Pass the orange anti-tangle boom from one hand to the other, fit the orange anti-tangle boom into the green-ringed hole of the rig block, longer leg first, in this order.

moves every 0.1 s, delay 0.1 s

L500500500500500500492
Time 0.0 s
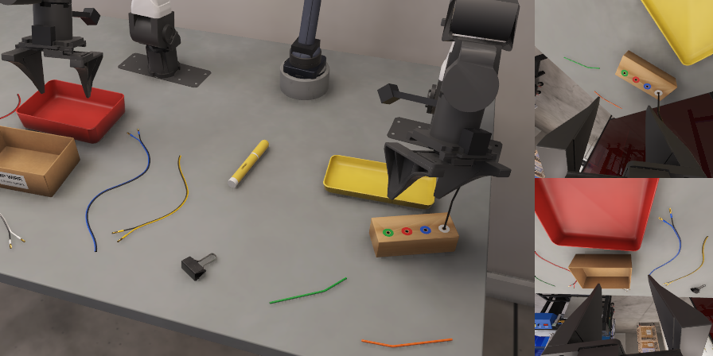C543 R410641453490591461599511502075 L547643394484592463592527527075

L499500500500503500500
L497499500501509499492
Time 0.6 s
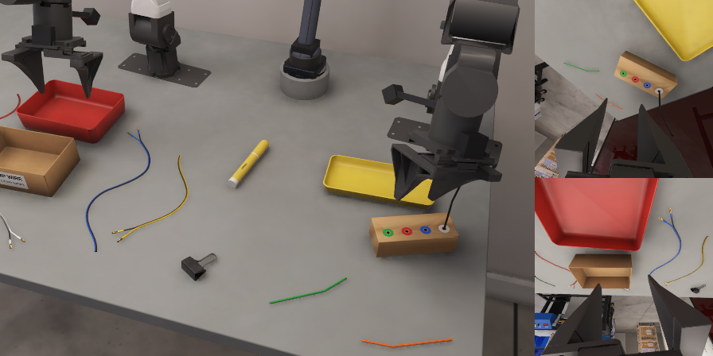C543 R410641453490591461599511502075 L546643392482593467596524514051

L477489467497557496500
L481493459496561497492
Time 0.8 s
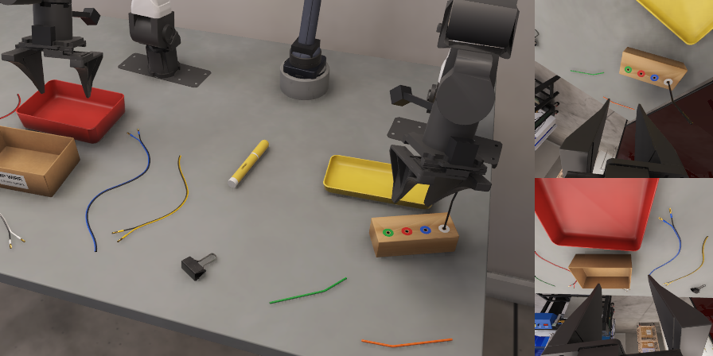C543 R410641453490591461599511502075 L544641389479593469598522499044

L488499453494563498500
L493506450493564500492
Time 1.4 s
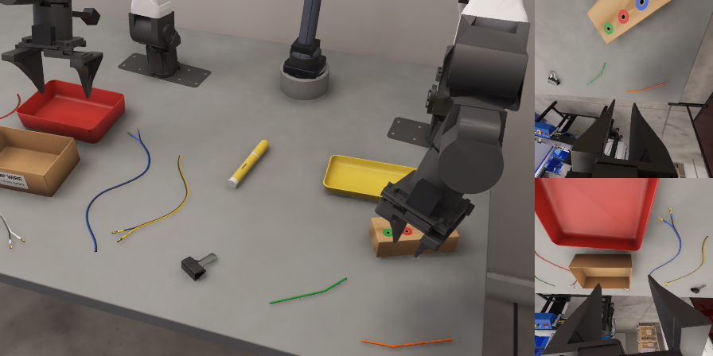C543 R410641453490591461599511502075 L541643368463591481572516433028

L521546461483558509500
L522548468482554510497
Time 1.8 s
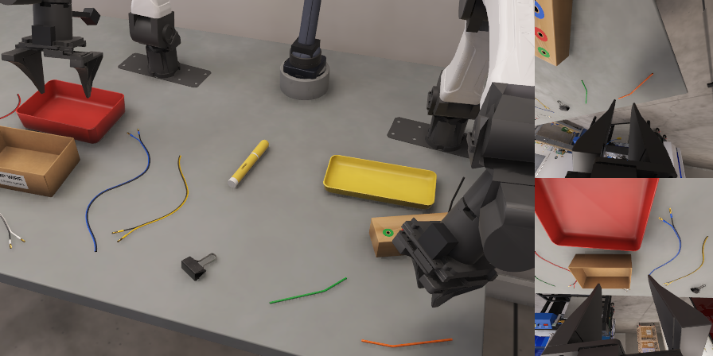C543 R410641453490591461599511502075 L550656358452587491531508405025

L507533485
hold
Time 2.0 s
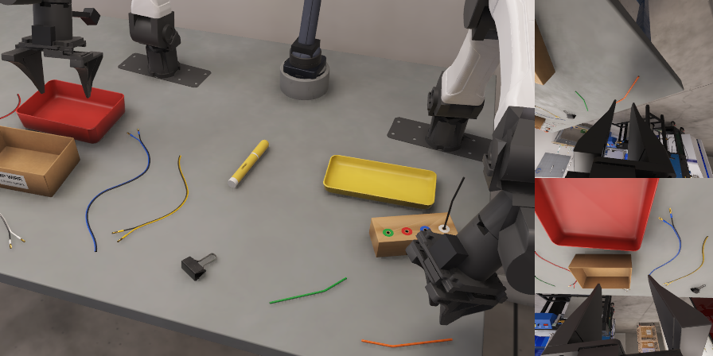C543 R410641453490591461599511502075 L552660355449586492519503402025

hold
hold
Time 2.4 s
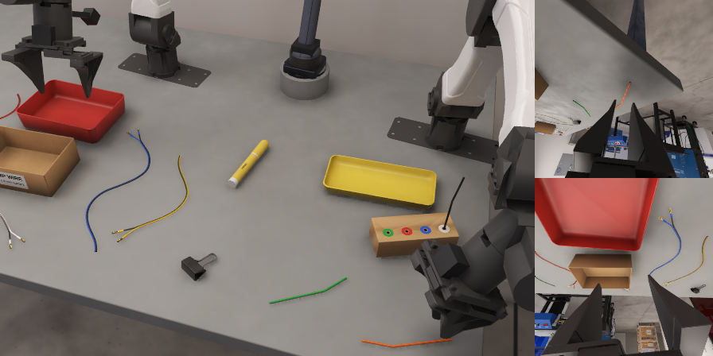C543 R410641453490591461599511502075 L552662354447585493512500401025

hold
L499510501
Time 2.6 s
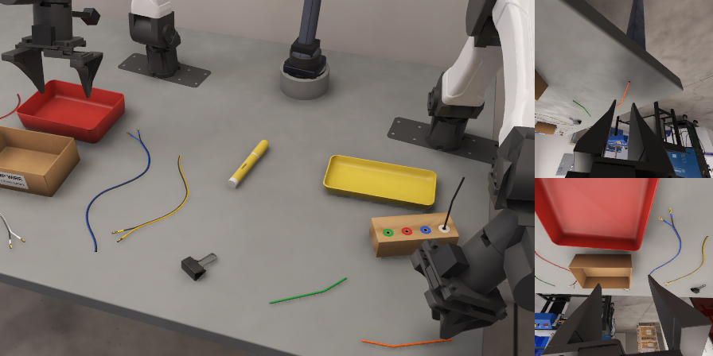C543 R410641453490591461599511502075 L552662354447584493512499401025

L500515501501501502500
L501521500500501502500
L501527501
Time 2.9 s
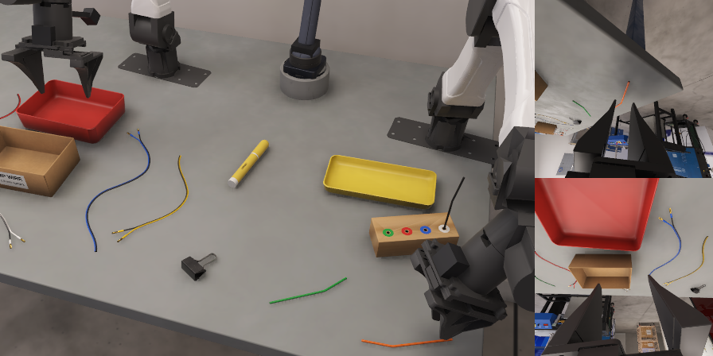C543 R410641453490591461599511502075 L552662354447584493511499401025

L501531501500501502500
L501530501
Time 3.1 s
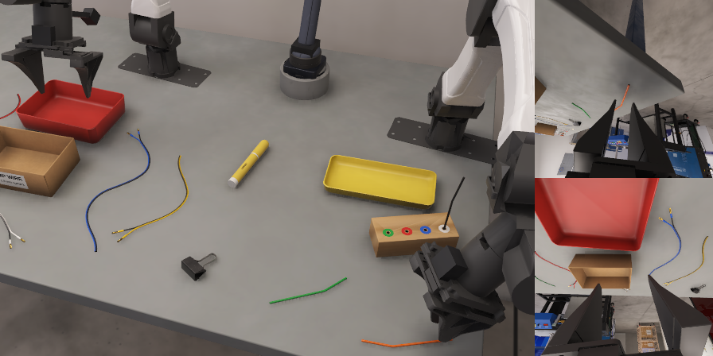C543 R410641453490591461599511502075 L552664354446584493511499401025

L500526500
hold
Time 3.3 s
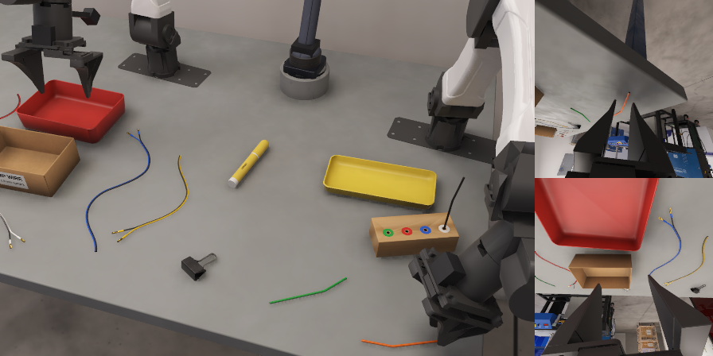C543 R410641453490591461599511502075 L552667354446584493511499401025

hold
hold
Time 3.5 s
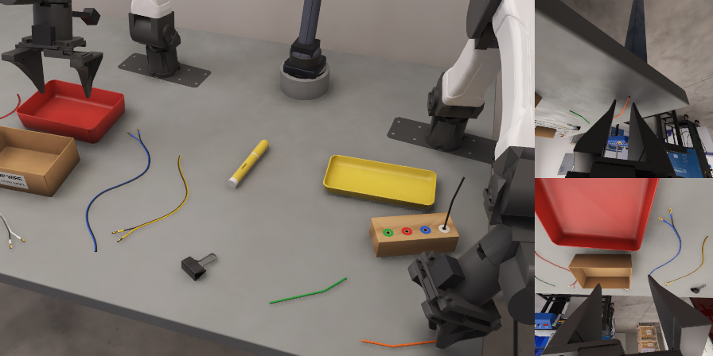C543 R410641453490591461599511502075 L552668354446584493511499401025

hold
L499513499500501501475
hold
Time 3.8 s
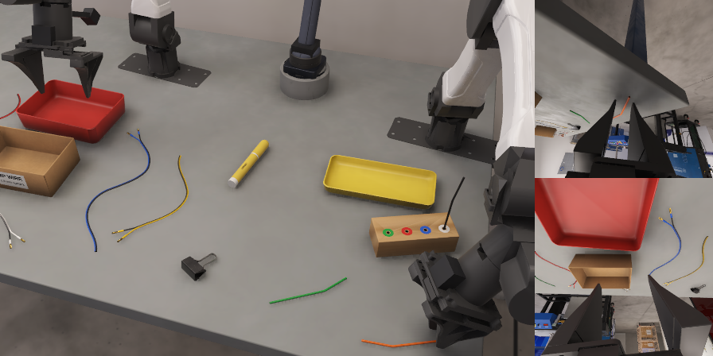C543 R410641453490591461599511502075 L552668354446584493511499401025

L500513499
hold
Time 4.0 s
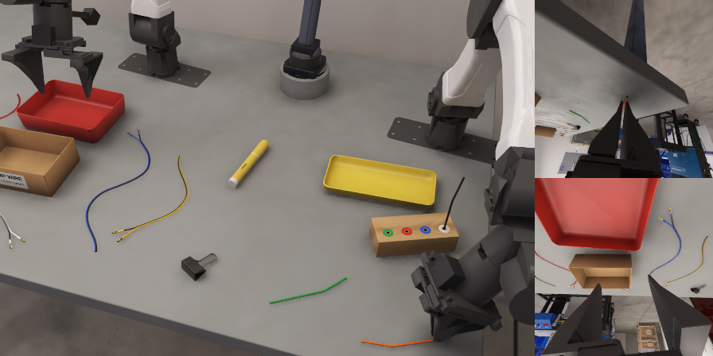C543 R410641453490591461599511502075 L552668354446583492511498401002

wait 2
R510498496 L499502501500501500500
R521496492501500499494 L498491501
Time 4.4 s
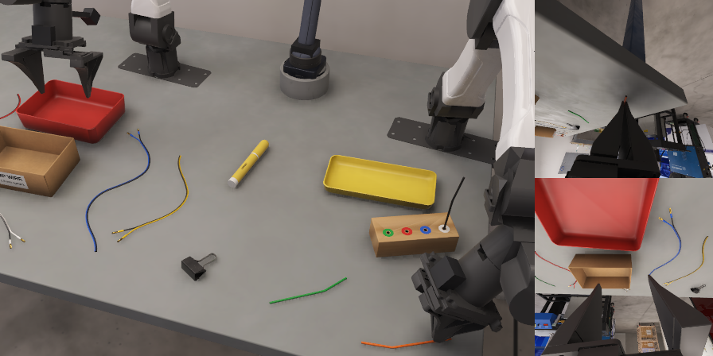C543 R410641453490591461599511502075 L552668354445583492511498401002

R537494485502501495500 L497477507500500501500
R552492480502501490492 L496463516501499501500
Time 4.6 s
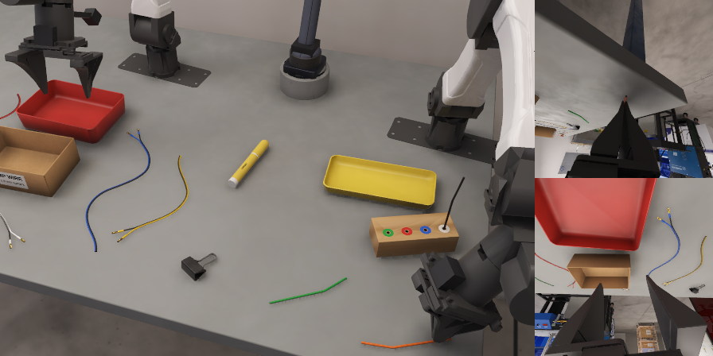C543 R413641451492592461599511504069 L552668354445583492511498401002

R561490477503503483500 L497447526501495503500
R567490475504505478493 L496434535500490505500
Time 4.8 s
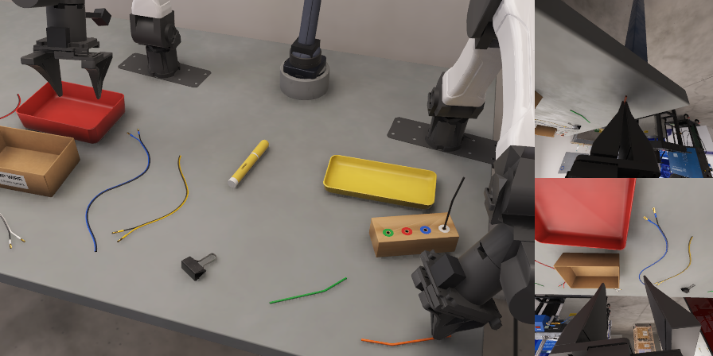C543 R420640448496592461600507505061 L551665356446584493511499401002

R574492475505505473500 L494431547500485507500
R580493475506505470493 L491441562503483509500
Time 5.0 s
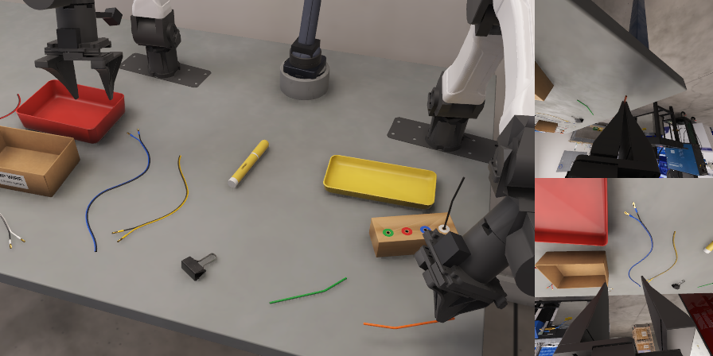C543 R428638445503592462600499505054 L551655359445582487515495401002

R582493471505505469500 L485455573507482511500
R582492466505505468493 L479466576510482513500
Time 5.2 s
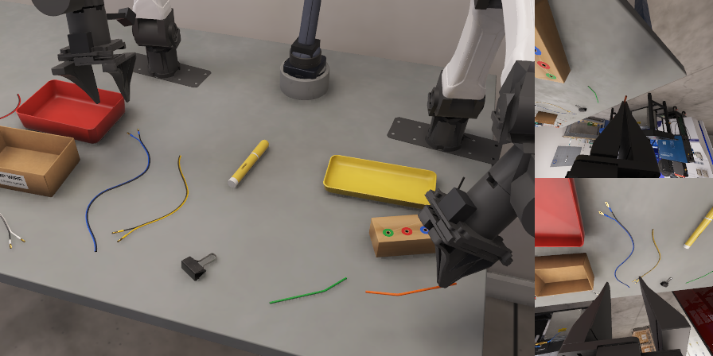C543 R438638442514592464599487504047 L551647367443581483523496403002

R583492463504505469500 L474472574510482515500
R584491461505505468493 L470474570509482516500
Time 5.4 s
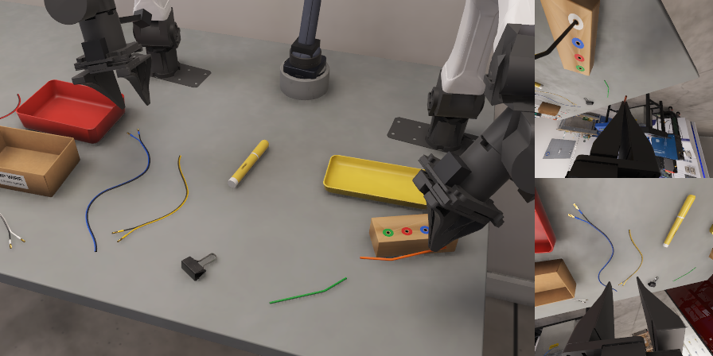C543 R448638438524591466597475503040 L548644378441579483529501404002

R587490461505504468500 L465478566509482517500
R589488460504504468495 L460483564510482518500
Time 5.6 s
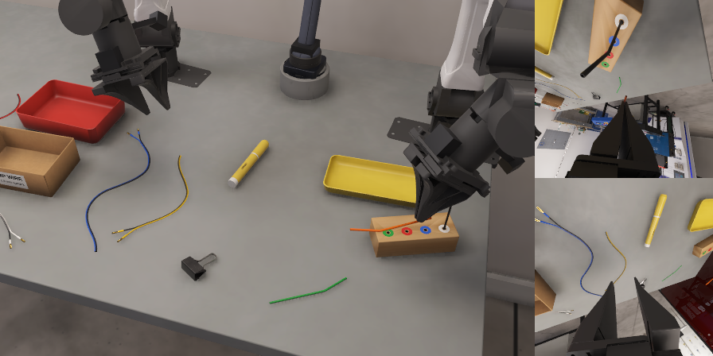C543 R459637434534589469593464500033 L544640387437576481535505407002

R589487458504504467500 L454491561512483519500
R588487456504504467500 L450497557513482520500
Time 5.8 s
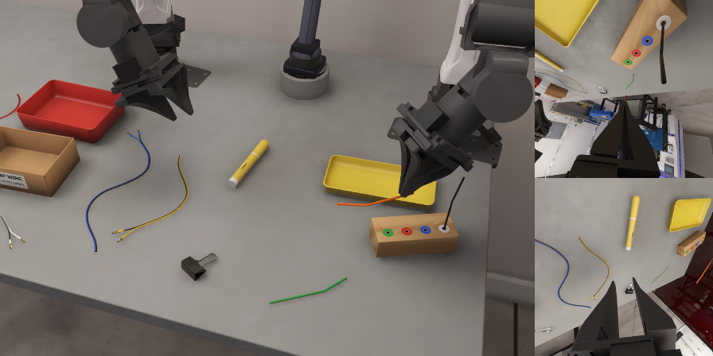C543 R470637430545585471588453499028 L539639396434572479540511409002

R585489456504504466500 L447500550515483521500
R580491458504504466500 L446501542516483522500
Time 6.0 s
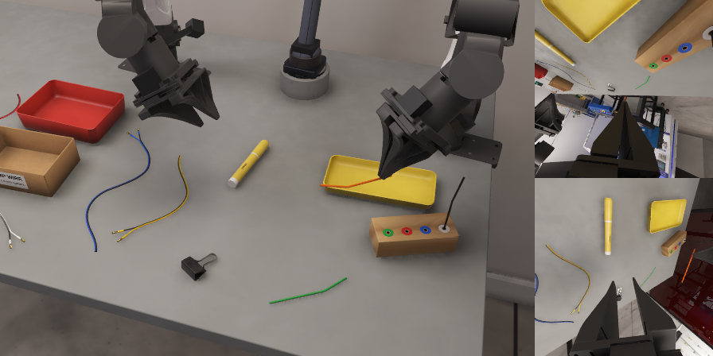C543 R480636425554579473582443496028 L532639405429568480543519412002

R573497463505503466500 L447502532517484522500
R564502468506503468500 L450504523518486520500
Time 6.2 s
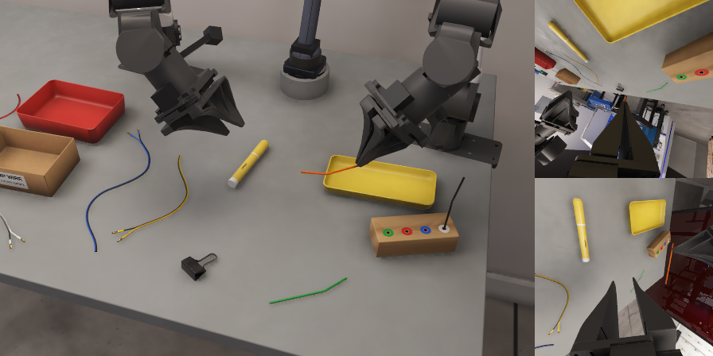C543 R488637422561575474576435494028 L527640410426564481545526415002

R552500468503503474500 L455506514515487516500
R540497468500502481500 L461507505511489512500
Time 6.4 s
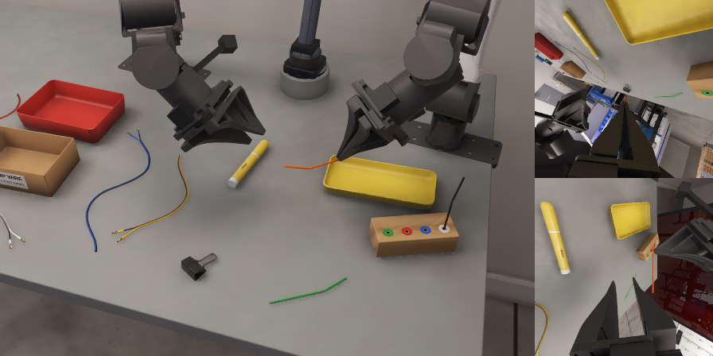C543 R497638418571566476566425490028 L519642414421559483546539420002

R528495473498502488500 L471505499
R519492479
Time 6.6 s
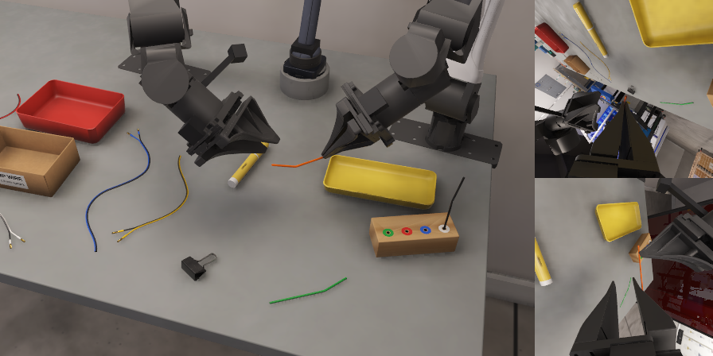C543 R501639416575562476561422488028 L515642415419556483546544423002

L489503494501494503500
hold
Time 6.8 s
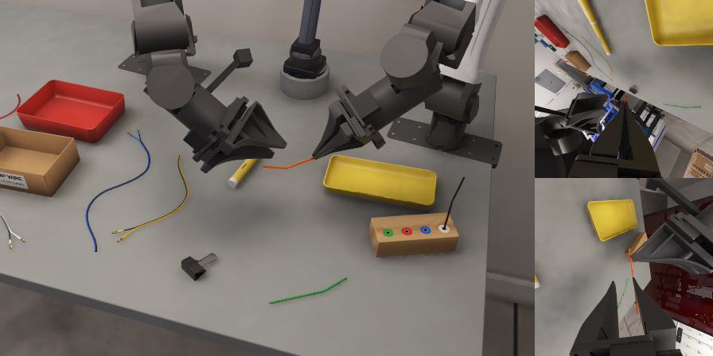C543 R502638414575560475560421488028 L513642415418555482547546425002

hold
hold
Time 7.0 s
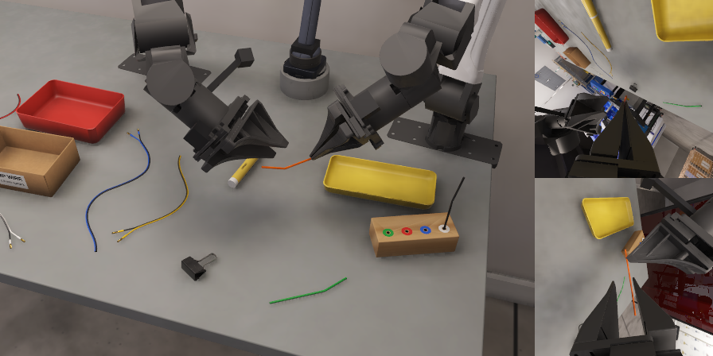C543 R503637413576559473559420489028 L512642414418553480548546425002

hold
L500506500
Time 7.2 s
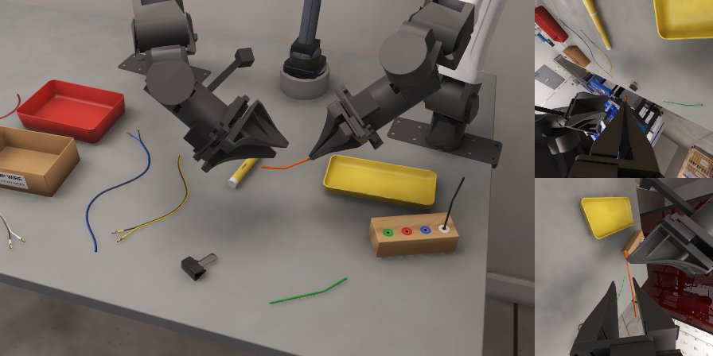C543 R503637413576559473559420488028 L512641414418553480548546425002

R507499496
R511500492498498496500
R516502488497497495500
R520506484497497494500
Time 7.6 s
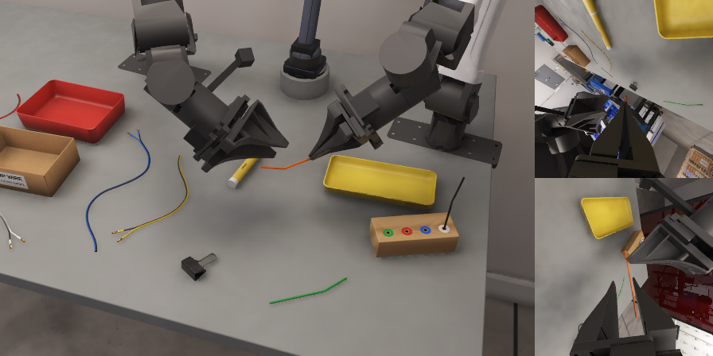C543 R503637413576559473559420489028 L512641414418553480548546425002

R522509481497498495500
R521509481
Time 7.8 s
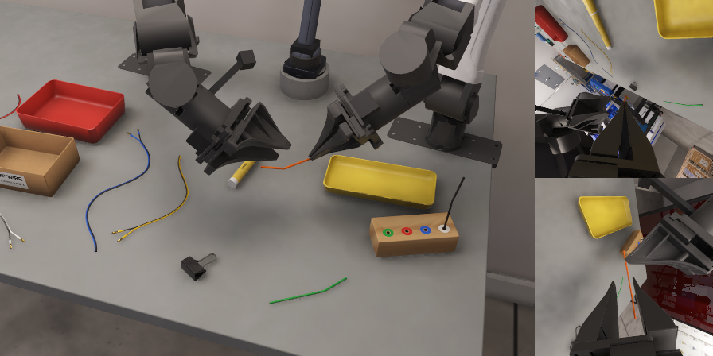C543 R505638411577558473557419490028 L512641414418553480548546425002

R519507483
R515503486
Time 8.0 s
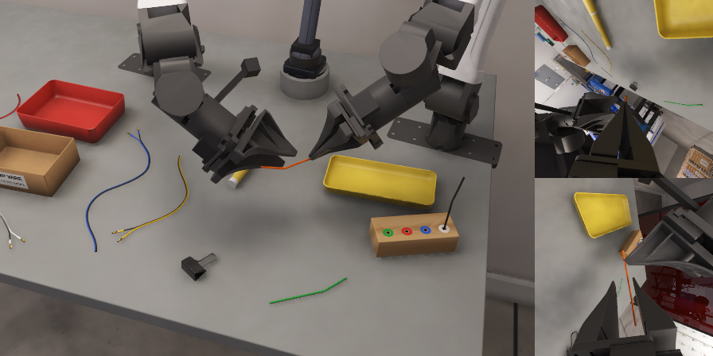C543 R507640410578557474557418490028 L512641414418553480548546425002

hold
hold
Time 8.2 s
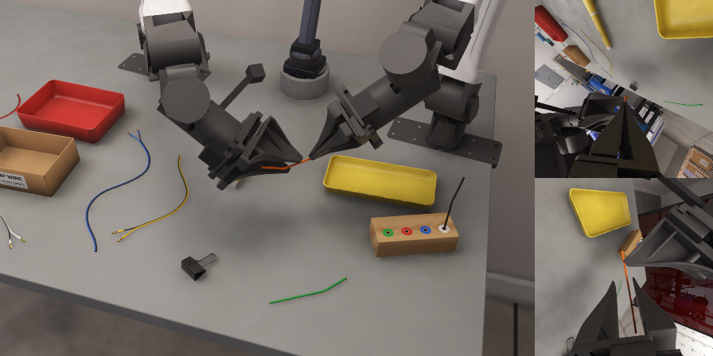C543 R508641408578557474556418491028 L512641414418553480548546425002

R506499493
hold
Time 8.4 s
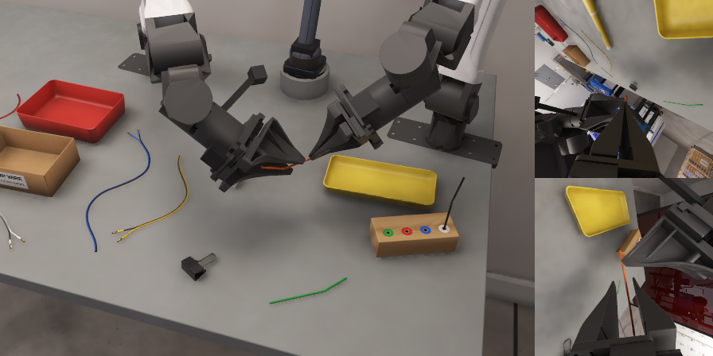C543 R509641408578556473556417491028 L512641414418553480548546425002

R505500494498499499472
hold
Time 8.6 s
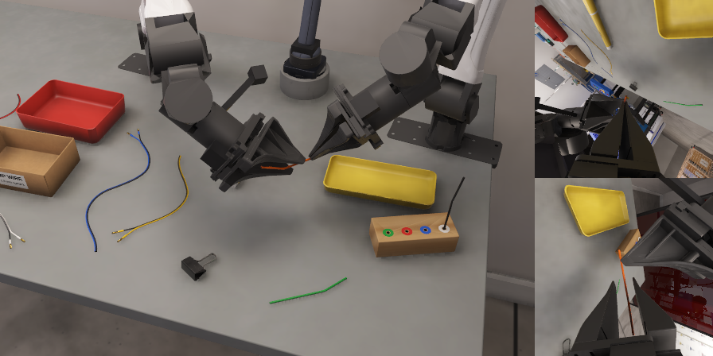C543 R509640408579556473556417491028 L512641414418553480548546425002

hold
R505502495499500499500
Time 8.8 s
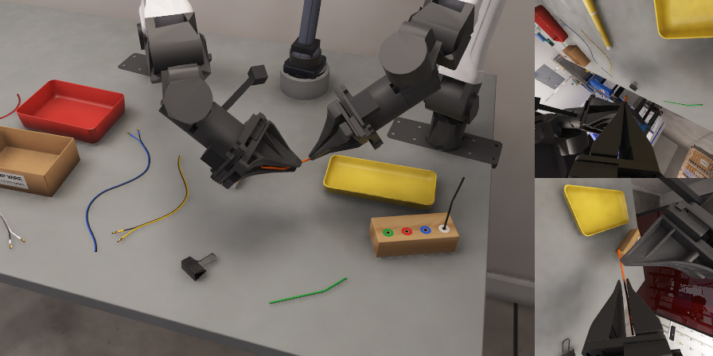C543 R509640408579555473555417491002 L512642414418553480548546425002

hold
hold
L500506500501499499516
